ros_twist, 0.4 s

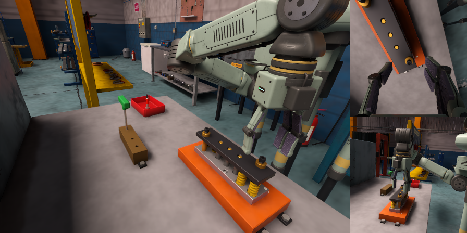R 333 430 158, 0 0 -100, -98 -21 0, 68. Base. Camera 497 738 364, 8 -89 -45, -99 -10 3

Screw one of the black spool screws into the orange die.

twist: {linear: {x: -0.004, y: 0.002, z: -0.048}, angular: {x: -0.01, y: -0.01, z: 0.15}}
gripper: {position: 0.068}
cmd_vel: {linear: {x: 0.000, y: 0.000}, angular: {z: 0.000}}
